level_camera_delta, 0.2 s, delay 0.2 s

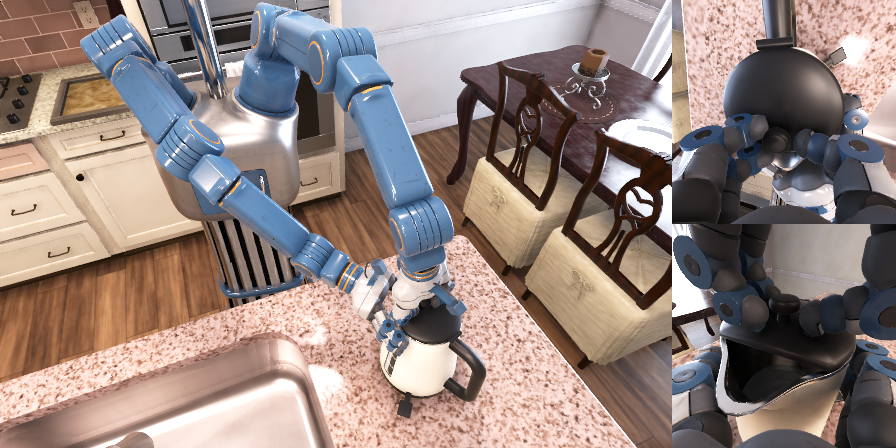R 118 674 405, 85 21 -48, -50 0 -87, 111, tips 0 -66 116, 15 67 117, -15 69 117. L 129 626 397, 12 99 6, -76 14 -64, 19, tips 0 20 106, 16 -23 111, -15 -20 110. Camera 845, -2 72 69, 100 3 0

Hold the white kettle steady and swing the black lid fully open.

R501501499500500500481t500524504i500478504m500479504 L499507500501500500486t500493493i499510492m500509493
